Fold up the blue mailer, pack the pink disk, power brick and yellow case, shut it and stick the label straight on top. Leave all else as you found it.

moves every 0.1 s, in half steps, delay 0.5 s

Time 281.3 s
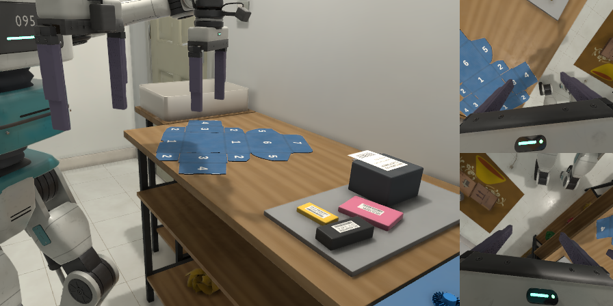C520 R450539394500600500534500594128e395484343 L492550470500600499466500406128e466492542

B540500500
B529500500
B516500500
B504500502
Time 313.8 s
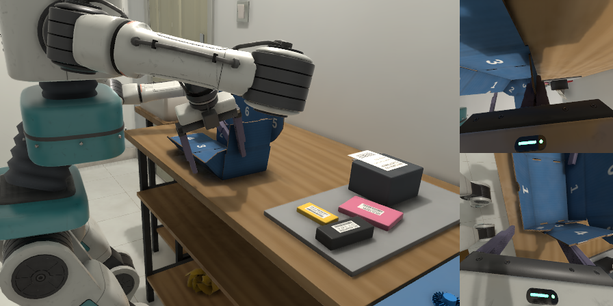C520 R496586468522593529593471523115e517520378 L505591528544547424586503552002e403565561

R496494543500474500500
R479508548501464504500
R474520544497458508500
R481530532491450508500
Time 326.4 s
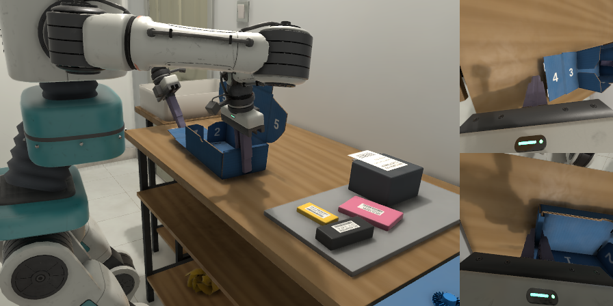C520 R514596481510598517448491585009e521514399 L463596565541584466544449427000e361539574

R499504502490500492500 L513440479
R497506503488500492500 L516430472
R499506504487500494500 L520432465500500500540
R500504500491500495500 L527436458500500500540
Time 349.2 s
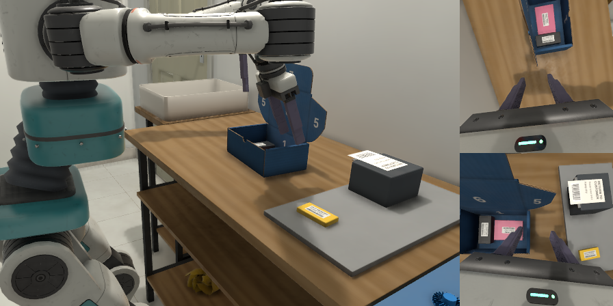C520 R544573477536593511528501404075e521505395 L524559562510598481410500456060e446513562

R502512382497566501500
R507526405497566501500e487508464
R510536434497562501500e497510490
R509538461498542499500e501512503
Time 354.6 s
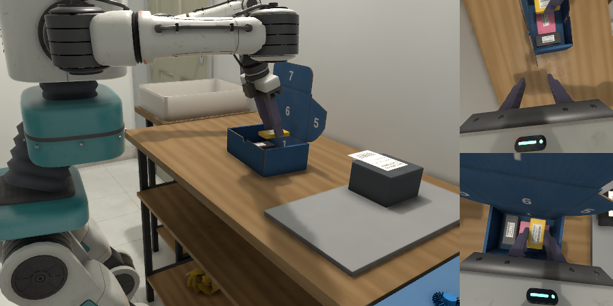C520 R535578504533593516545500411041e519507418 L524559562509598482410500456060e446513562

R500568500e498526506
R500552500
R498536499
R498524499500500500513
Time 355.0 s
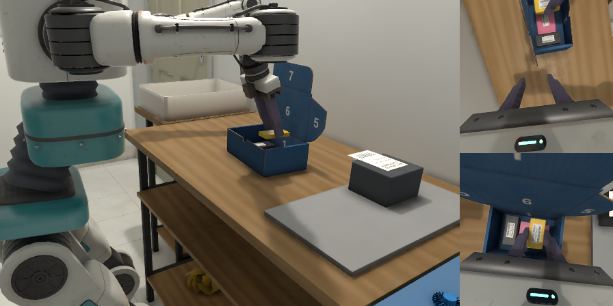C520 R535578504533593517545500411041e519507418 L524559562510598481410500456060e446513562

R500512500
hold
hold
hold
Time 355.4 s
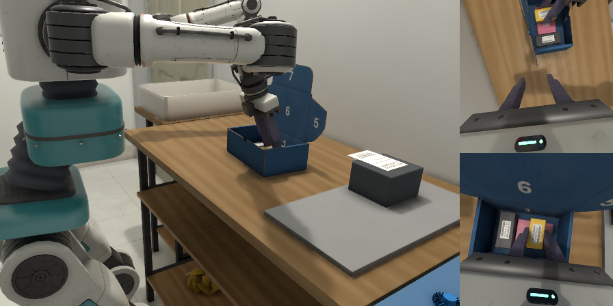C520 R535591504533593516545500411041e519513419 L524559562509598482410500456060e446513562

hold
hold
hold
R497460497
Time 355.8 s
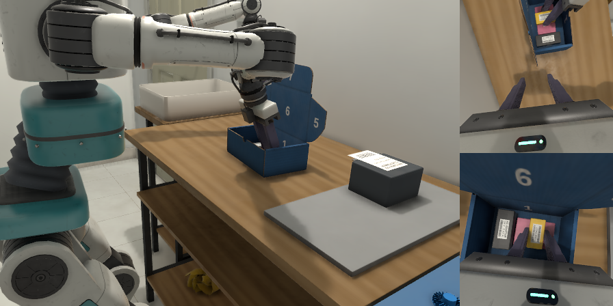C520 R534594504533593517545500411049e519515420 L524559562510598481410500456060e446513562

R496420494
R499406483
R508416465500496500506
R521434444497478501500
R531454426495458503500
R535466421492436504500
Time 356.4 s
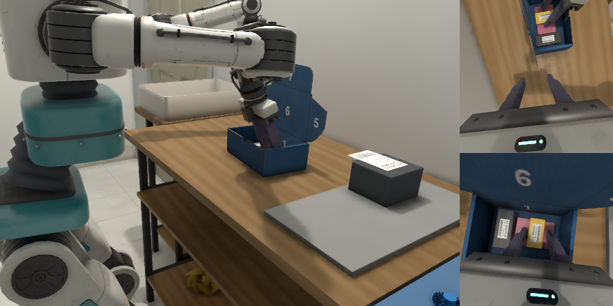C520 R534591503533593516545500410054e519513419 L524559562509598481410500456060e446513562

R538474420490420503500
R539476422489416502500
R542476426489416502500
R553476444490418503500
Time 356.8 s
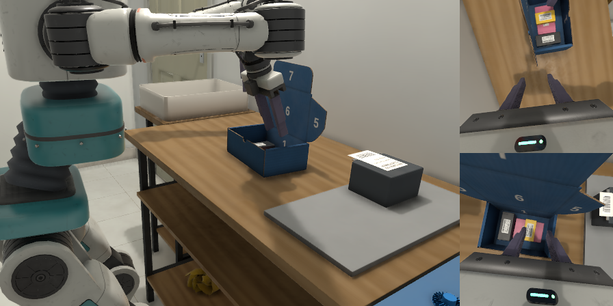C520 R536573496532593518551499414054e521504409 L524559562510598481410500456060e446513562

R565478465490418503500
R566480486489424502500
R559484505491436501500
R554488516492444499500
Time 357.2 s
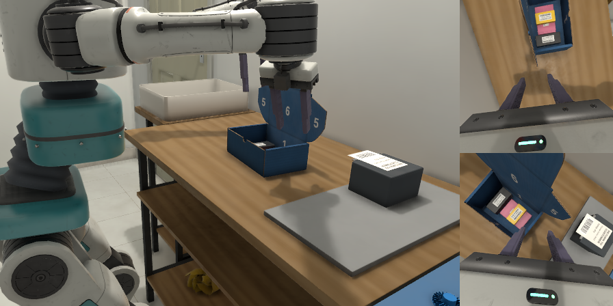C520 R544567478518595526588497453060e520503387 L524559562510598481410500456060e446513562

R550492519494450500500
R532494513496468499500
R511498504
R504498499499498497500
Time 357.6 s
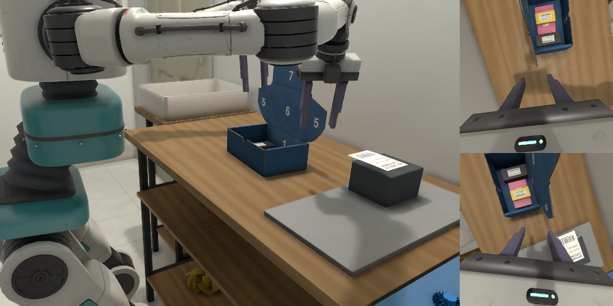C520 R557561470499597525599498511060e520503388 L524559562510598482410501456060e446513562

R503500499
hold
R499502502 L501500496
R490500522 L508500477
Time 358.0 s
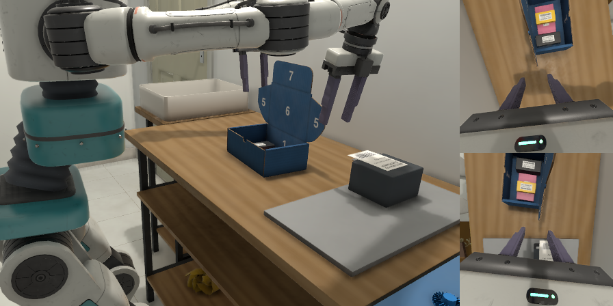C520 R566559473489598519590501545060e521502407 L524559562509598482410500456060e446513562

R479500544500500500470 L517500455499498502470
R473500554 L524500443
R473500554 L524500443500498500500
R482500534 L515500463
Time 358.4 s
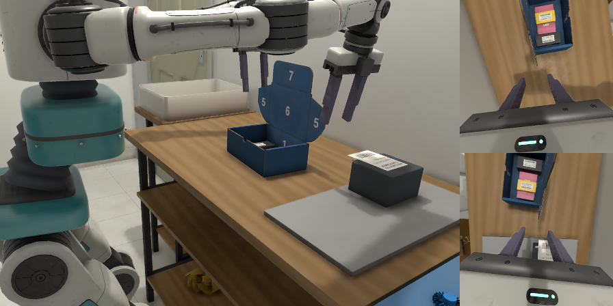C520 R567559473490598519589500545060e521502408 L524559562509598481410500456060e446513562

R494500513
hold
R500500500500500500470 L500500500500500500470
hold
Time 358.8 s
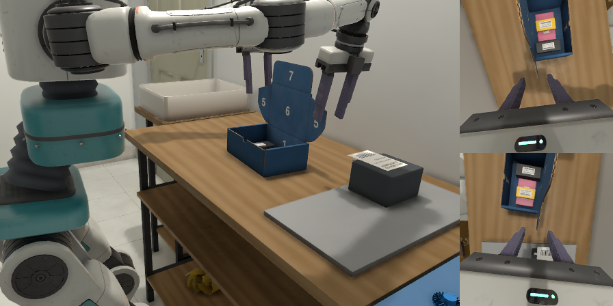C520 R563559481490598519589500545050e520502412 L527559554509598481410499455059e449513559

hold
hold
hold
hold
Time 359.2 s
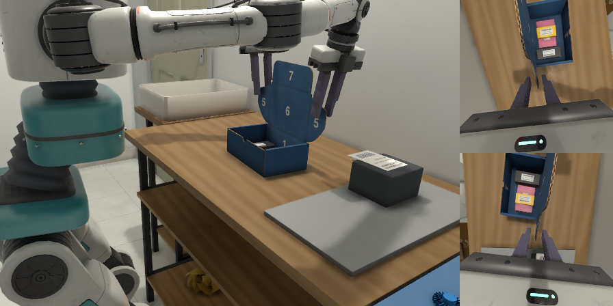C520 R561559485490598519589500545030e519502416 L529559549509598481411500455030e450514557

R491500497499526502500 L491500495500474500500
R481500494499552502500 L483500488500448500500e469518534
R475500494500562500500e507488448 L482500483500438500500
R474500495499564502500 L483500482500438500500
R475500500499564502500 L486500478499438502500
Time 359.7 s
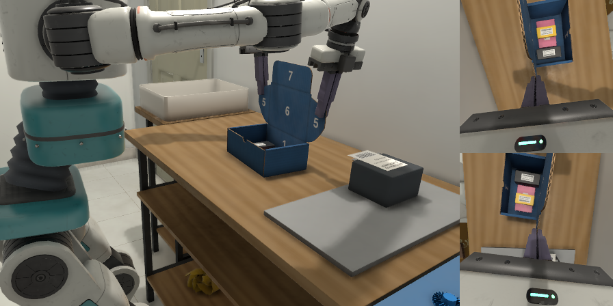C520 R561559485490598519589500545002e520502415 L529559549509598482411500455002e450514557

R476500502497562501500 L489500477497438501500
R475500504497562501500 L491500476500438500500
R475500506499564502500 L494500475500438500500
R477500511499564502500 L496500473500438500500
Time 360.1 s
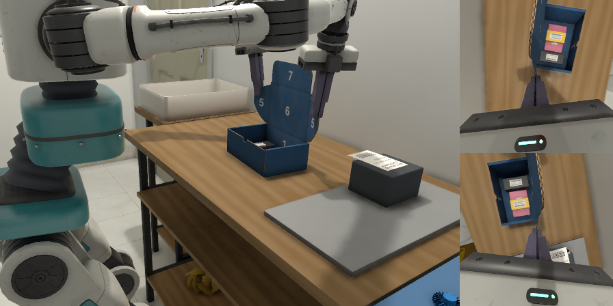C520 R557559484498598521599500510002e521501407 L525559546515598486433500425002e445517562

R479500512500562500500 L496500473499438497500
R471506511508562490500 L493506470503438486500
R461512508515562480500 L486512466507438473500e485528506
R459516507523562476500 L485516463508438465500e484534505
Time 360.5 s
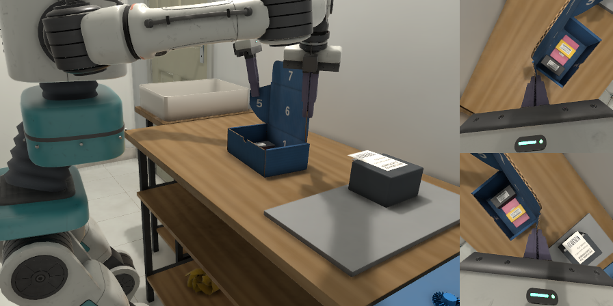C520 R552559485508598520593500464002e521498401 L523559542520598495475500403002e443521565

R466520507525556475500 L488520466507444462500
R474522502524534474500 L487524477508466465500
R479524495517512474500 L484524486513488468500
R482524492516502472500 L482526490515498469500
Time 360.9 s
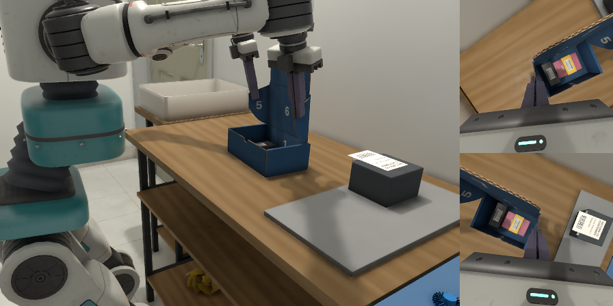C520 R546560487523596517566498425002e520495402 L521560536527596508522502402002e443524563

R484526490514502471500 L484526492517502468500
R485526493514500471500e503522510 L485528493517502470500
R487524494513500473500 L487526494514500471500
R492514497510500484500 L491516495508500482500
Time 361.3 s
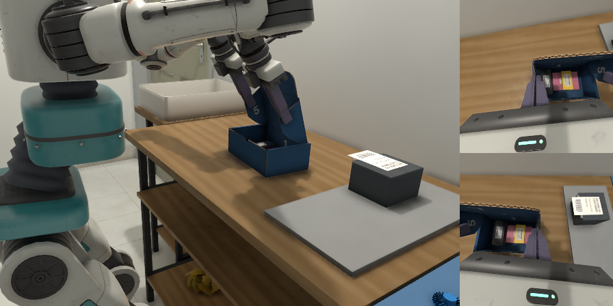C520 R539564488549584523538503408002e520495400 L518564530547585526553497415002e440532564

hold
hold
hold
hold
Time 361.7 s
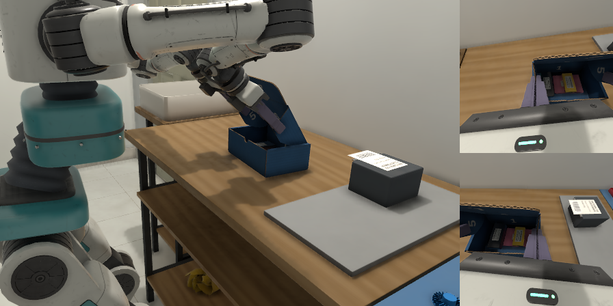C520 R536570486567567532539505408002e521500400 L515570528565567535551495414002e432540566

R500500500
L501502498501500498514
hold
hold
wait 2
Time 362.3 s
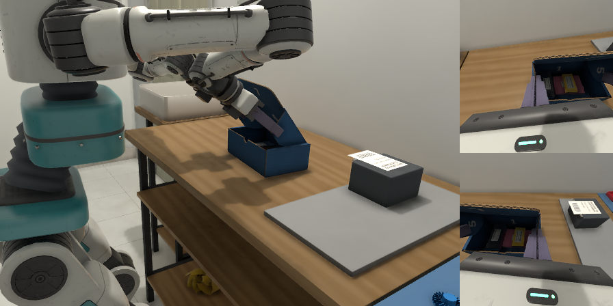C520 R535571486570563534539506408002e521503401 L514571528568563537551495414002e430543566

hold
L485484495502502501500
L456458481505508504500e501480509
L443448493509520511500e484460528
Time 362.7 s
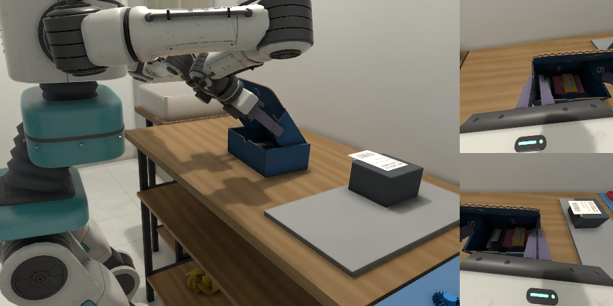C520 R535571486570563534539506408002e521503401 L514571527568563537551495414016e430543566

L452462535513538523500
L471468562514552532500
L489456564515556537500
L510444550515556537540
L531436532516556535540
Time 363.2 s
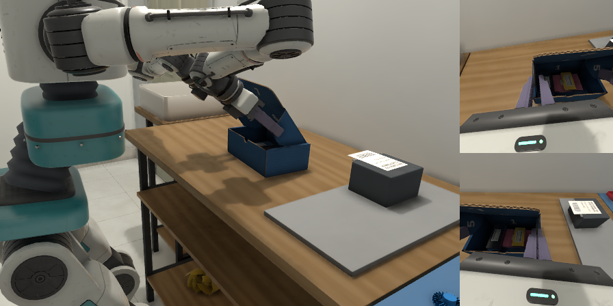C520 R535571486570563534539506408002e521503401 L510567525569563536549496413016e430541567

L545438511516556535540
L552444490515556537540
L551458469516556535529
L547476448516556535500
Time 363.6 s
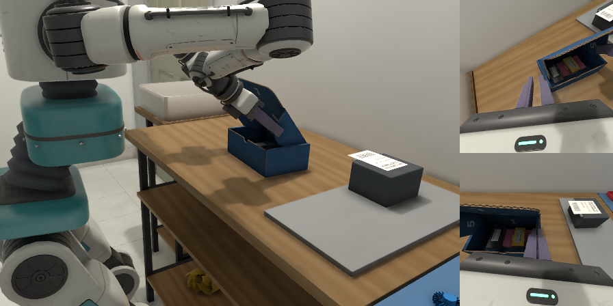C520 R535571486570563534539506408002e521502401 L503558535564574520515514402016e416527580

L543492434518556536500
L539498429516556533500
L537502428515552530500
L539502429514548528500
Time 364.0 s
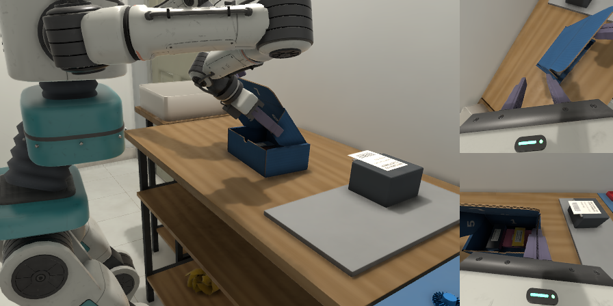C520 R535571486570563534539506408002e521502401 L512545538547588505469522408056e425514578

L539504429512536521500
L539510429506516508500
R500500500500500500510 L529512446
L514508477
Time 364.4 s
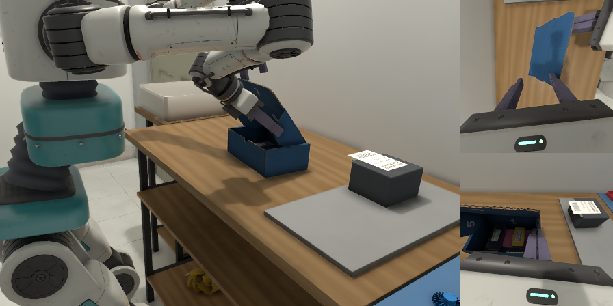C520 R535571486570563534539506408002e521502401 L521541525523597500428517433072e447504561

hold
hold
hold
R499500502 L500500500
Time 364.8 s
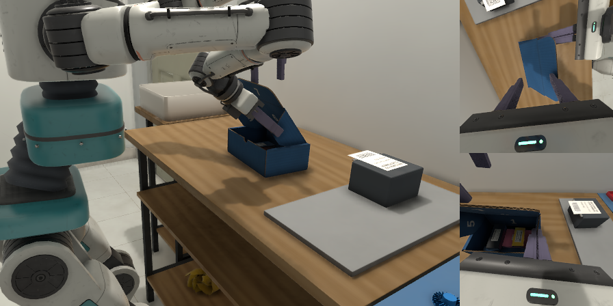C520 R535571486570563534539506408002e521502401 L529543509507600504411508455072e461499539

R497510497499496491500
R491528484499490478500
R487534483501488479500
R489526490
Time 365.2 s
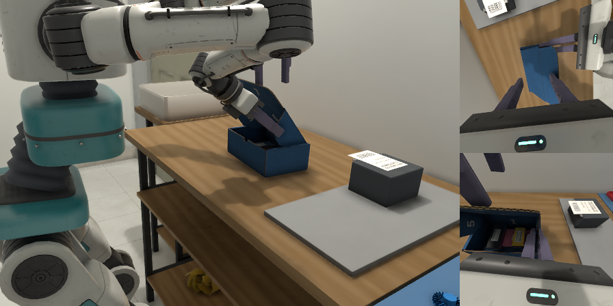C520 R535571486570563534539506408012e521502401 L531544506508600504411509455072e462499536

R496514494499500497488
hold
R500502500500500500500
hold
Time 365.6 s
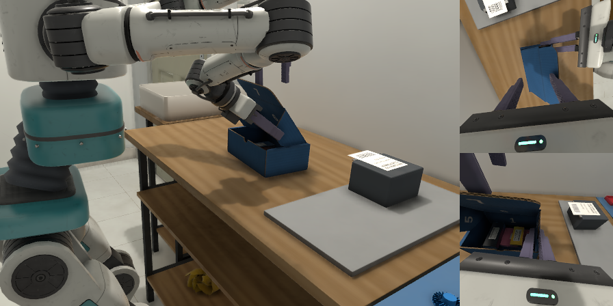C520 R534574484573558536543502410012e521505401 L531544506508600504411509455072e462499536

R500508500 L497504497
R500520500e501498509 L491508495
R501524498e498496518 L484520492499500502500
R501522498 L477538488499500504500e494518519
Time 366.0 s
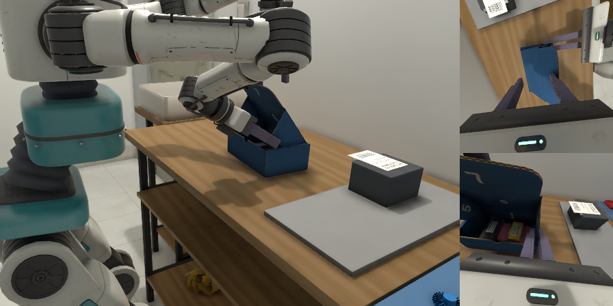C520 R533578483575555538545500411003e521509402 L531544506508600504411509455072e462499536

R501522498 L479552488
L487556494
L496554499
L505548504
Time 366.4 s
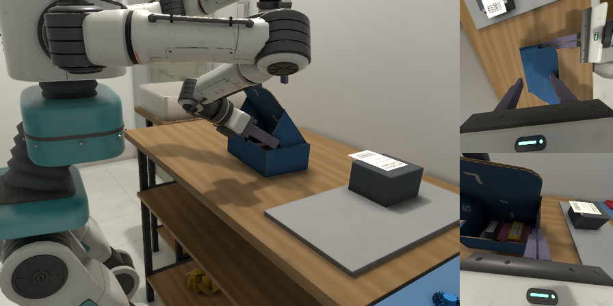C520 R533578483575553538545500411002e521509403 L530544505508600504411509455072e462500537

L507544504499500502480
L507542504500500500500
L507536504506502489474
L511524506515500475500
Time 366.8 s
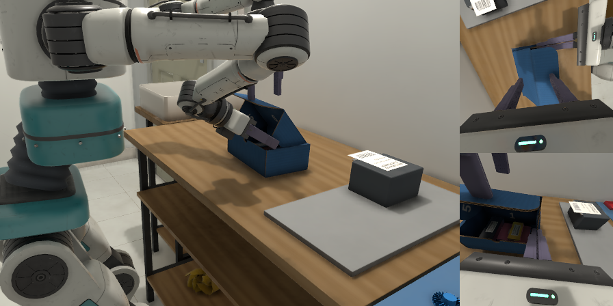C520 R533579483576552539545500411002e521508404 L525553503507600503411508455072e461505541

L515514507517500468500
L507512504513502475500
L507510504508500484500
hold
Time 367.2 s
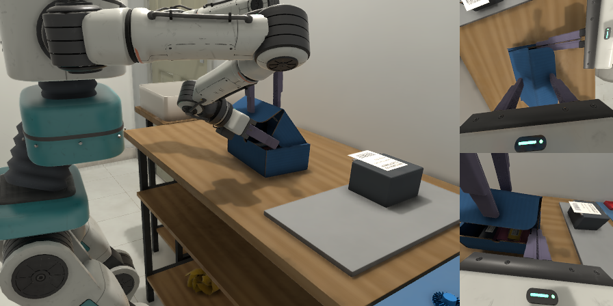C520 R533579483576552539545500411002e521508404 L526561503507600503411507455072e460509541

L506506502500500500497
L504506501500500500509
hold
hold
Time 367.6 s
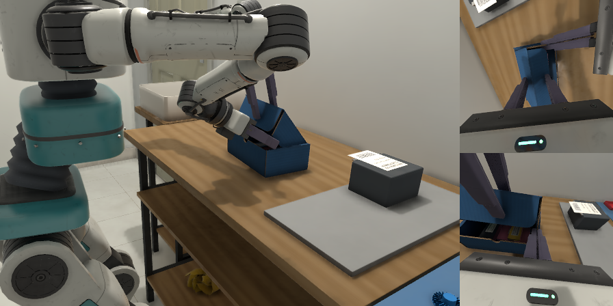C520 R532579483576552539545500411002e521508404 L527564504526596513415529457046e457512547

hold
hold
hold
R502502501500500500500 L502502501
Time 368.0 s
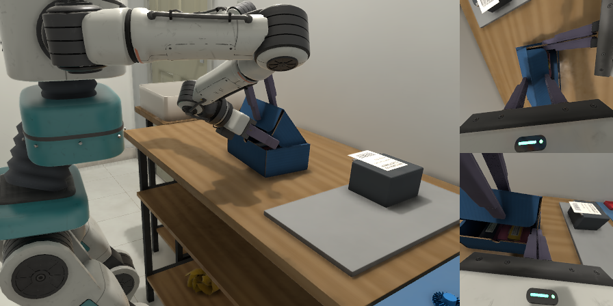C520 R532579483576552539545500411002e521508404 L528564504529595515416533457046e457512548

hold
hold
hold
hold
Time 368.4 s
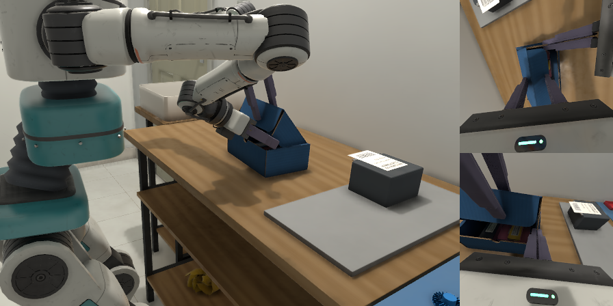C520 R532579483576552539545500411002e521508404 L528564504530594515416533457046e457512548

R504502501
R504500499500500500510e498492506
Re498490506
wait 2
R500500500499500504500
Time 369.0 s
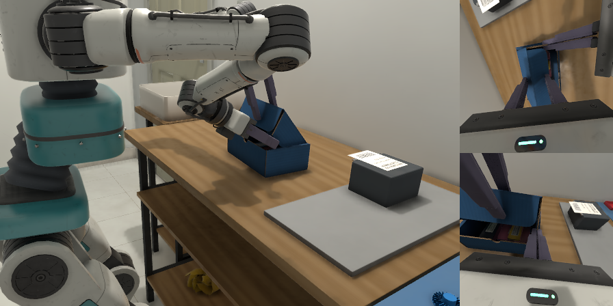C520 R533579483576553539546500411002e521508404 L528564504529595515416533457046e457512548

R488498492492500516500
R480496478488502530500
R500490456495506532500
R528484436509510530500e486474379 L502504501501500498500
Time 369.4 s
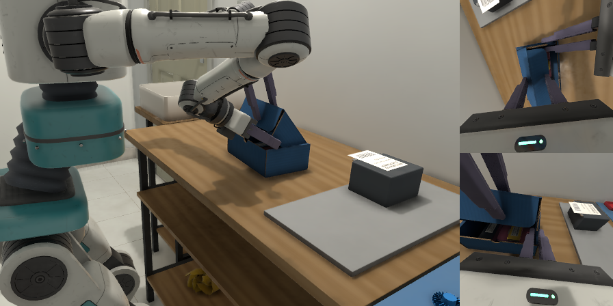C520 R533578483576553539546500411012e521506404 L528564504529594515416533457046e457512548

R548480432516512529500e474478365 L496518499505500491500
R557476439516512527500e463484371 L491532497510500482500
R563472445515512524500e458490393 L487540495512500477500
R565468450514510522500e457488414 L487540495515500475500
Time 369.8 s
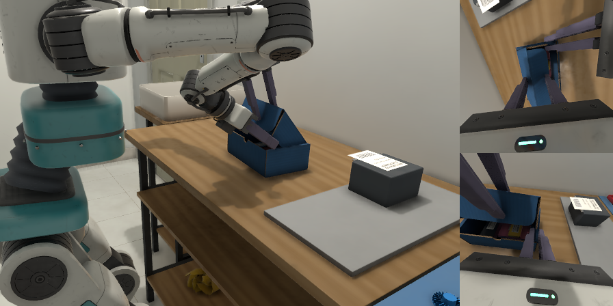C520 R531578481569563535545501411012e521502400 L528564504529595515416533457046e457512548

R565468450508506513500 L489540496515500475500
R561470451501498503540 L489538496511502480524
R538480462497474497540 L491524497500502500500
R512492472494450494540 L491512497490500522500
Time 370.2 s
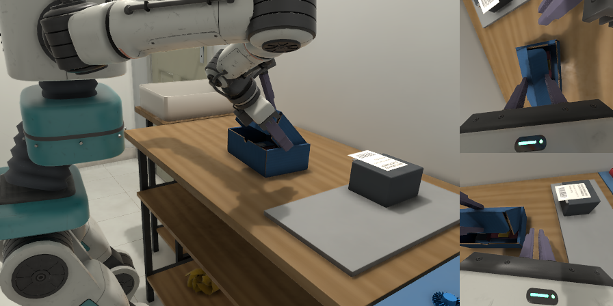C520 R539573467557574536535518408012e516498373 L527567503536592518419540458046e456514549

R499496477493440489540 L487504495485498533500
R498494480493442489531 L484506492482500534500
R498496480495442490500 L484504490483500532500
R496496480495442490500 L485506493485500531500
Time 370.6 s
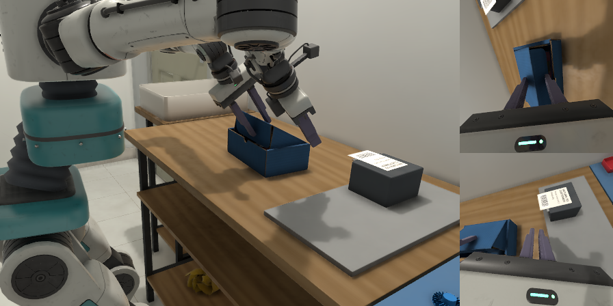C520 R553566456551576540530527409012e507497357 L524574502552581526428559463046e454518551

R497496478493440489500e494518492 L487512494486500529500
R496494480492438491500e507518504 L491518495488500523500
R495494477493430489500e514508513 L493524496493500515500
R495492477494424487500 L494528498
